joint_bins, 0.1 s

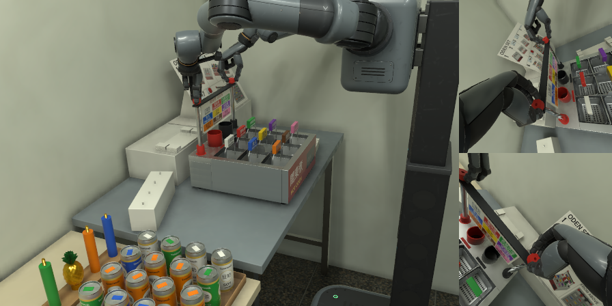R joints 47 74 -55 119 53 -56 47, 591 -205 328, 0 0 -100, 96 27 -1, 17, tips 16 28 123, 25 61 124, 6 63 124, -13 42 57. L joints 93 61 -100 106 101 -30 -3, 597 64 328, 1 1 -100, -49 87 0, 18, tips 16 -30 123, 25 -65 124, 6 -64 124, -14 -42 56. Torso joints 785. Base. Camera -81 1285 741, 39 -83 -40, -91 -40 -5

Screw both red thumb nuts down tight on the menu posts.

129 123 127 129 116 111 155 7 128 128 128 128 128 128 128 128 128 128 128 128 109 121 156 113 142 101 84 9 128 131 130 128 126 128 128 127 128 128 127 127 128 128 128 128
